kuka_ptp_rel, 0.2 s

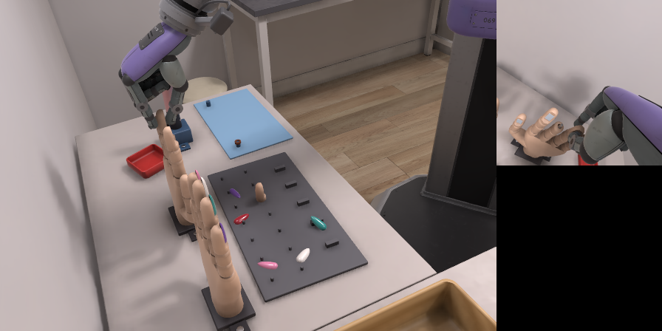R joints 28 95 211 -11 -60 17, 752 -386 993, -1 -1 -100, 74 -67 0, 0, tips 15 36 121, 16 61 122, 7 32 71, -8 28 65, -16 31 56. Torso joints 630. Base. Camera 1126 35 1312, -64 -47 -61, -52 85 -11

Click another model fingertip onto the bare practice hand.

GRIP(0.7)
SET_thumb({thumb_x -0.1, thumb_y -5.2, thumb_z 0.0})
SET_index({index_x -0.6, index_y 5.6, index_z 0.7})
SET_middle({middle_x 0.0, middle_y 0.2, middle_z 0.9})
SET_ring({ring_x 0.0, ring_y 0.0, ring_z 1.7})
